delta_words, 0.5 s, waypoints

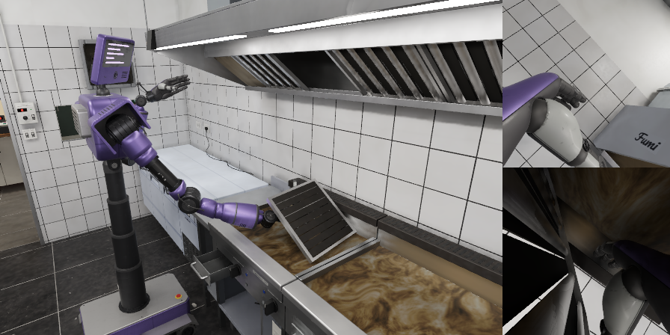R 360 776 1781, 62 -67 41, 57 74 36, 168, tips -35 -36 192, 41 226 192, 7 234 201, -27 226 194, -58 200 167. L -545 139 2496, 94 -16 -31, -25 34 -91, 168, tips 26 19 216, 37 -182 218, 7 -183 219, -22 -184 213, -49 -181 180. Camera 1845, -1 32 95, 100 3 0

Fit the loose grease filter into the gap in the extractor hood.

R right 1 down 5 away 1 tipleft 1t501499499i499501499m500500500r500499500l498503497 L right 0i500500500r500500500
